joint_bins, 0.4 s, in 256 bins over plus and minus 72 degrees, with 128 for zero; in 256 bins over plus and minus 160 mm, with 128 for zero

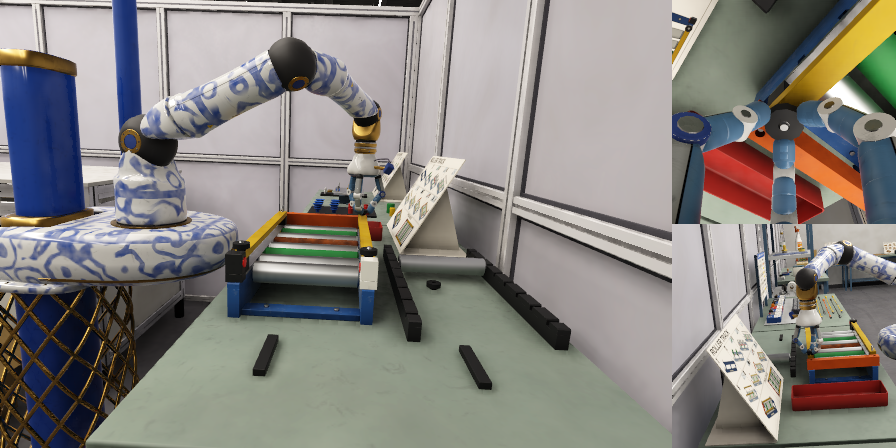R joints 12 60 72 87 -58 75 -126, 518 252 121, 0 1 -100, -98 -20 -1, 23, tips 0 -20 146, 17 9 145, -16 10 145. Torso joints 578. Base. Camera 485 -837 286, -3 98 -19, 100 4 4

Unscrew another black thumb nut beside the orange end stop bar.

128 130 131 127 126 130 105 38 128 119 132 139 136 134 116 131 134 128 128 128 128
